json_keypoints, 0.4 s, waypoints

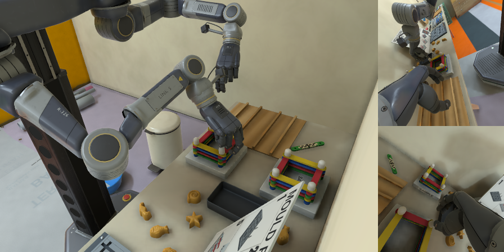R 526 58 893, 0 0 -100, 96 -28 0, 25, tips 15 27 124, 24 66 125, 6 67 125, -10 40 66, -21 39 59. L 420 323 941, 0 0 -100, -12 99 0, 53, tips 15 -13 124, 24 -81 126, 6 -80 125, -10 -41 66, -21 -39 59. Base. Camera 715 -511 1397, -39 72 -58, 90 43 -7
{"right": {"points": [525.3, 58.3, 1013.3, 504.1, 64.5, 893.2, 547.1, 51.9, 893.3], "thumb": [15.2, 26.7, 124.1], "index": [24.0, 66.4, 125.4], "middle": [6.0, 66.6, 125.1], "ring": [-10.0, 40.2, 66.0], "little": [-21.4, 38.8, 59.3]}, "left": {"points": [419.4, 322.5, 1060.5, 415.5, 358.5, 940.5, 424.2, 286.5, 940.5], "thumb": [15.1, -13.0, 124.4], "index": [24.0, -80.7, 125.6], "middle": [6.0, -80.4, 125.0], "ring": [-9.7, -40.6, 65.5], "little": [-21.0, -39.4, 59.3]}, "base": [0.0, 0.0, 0.000]}

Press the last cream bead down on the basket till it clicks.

{"right": {"points": [527.9, 54.2, 999.3, 506.0, 60.8, 879.4, 548.6, 48.4, 879.2], "thumb": [15.4, 26.6, 124.1], "index": [24.0, 66.3, 125.5], "middle": [6.0, 66.7, 125.1], "ring": [-10.0, 40.3, 65.4], "little": [-21.5, 38.9, 59.3]}, "left": {"points": [419.4, 321.4, 1060.9, 415.1, 357.8, 941.0, 424.2, 285.9, 940.7], "thumb": [15.2, -13.1, 124.4], "index": [23.9, -80.8, 125.6], "little": [-21.6, -39.4, 59.4]}, "base": [0.3, 0.7, 0.000]}
